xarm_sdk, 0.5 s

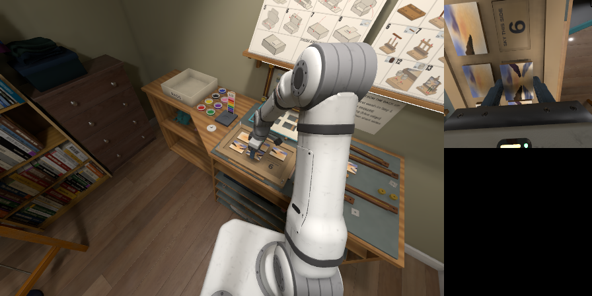R 513 160 874, 0 0 -100, -95 30 0, 57. Base. Camera -4 172 1526, 59 19 -78, 30 -95 0
arm.set_servo_cartesian([513.2, 159.8, 874.0, 180.0, -0.2, -107.6])
arm.set_gripper_position(440)
base.move(0.0, 0.0, 0.0)

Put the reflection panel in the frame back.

arm.set_servo_cartesian([514.6, 159.8, 867.4, 180.1, 0.1, -107.8])
arm.set_gripper_position(364)
base.move(-0.2, 0.0, 0.0)
